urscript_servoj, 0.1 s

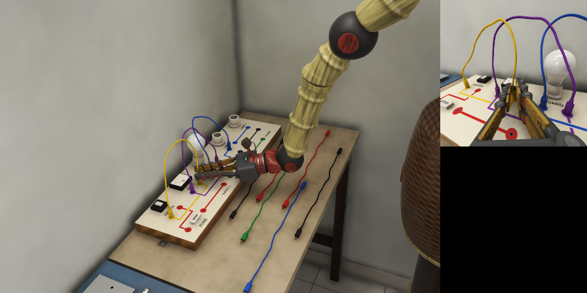R joints -2 47 78 38 158 64 6, 762 118 73, 91 37 -19, 38 -93 0, 10. Torso joints 397. Base. Camera 145 1004 878, 43 -71 -55, -88 -46 -9
servoj([-0.0308, 0.8289, 1.3666, 0.6639, 2.7539, 1.1179, 0.1062])
rq_move(235)
set_torso([0.397])
set_base([0.000, 0.000, 0.0000])

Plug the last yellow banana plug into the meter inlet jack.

servoj([-0.0330, 0.8222, 1.3707, 0.6665, 2.7571, 1.1054, 0.1049])
rq_move(216)
set_base([0.000, 0.000, 0.0001])
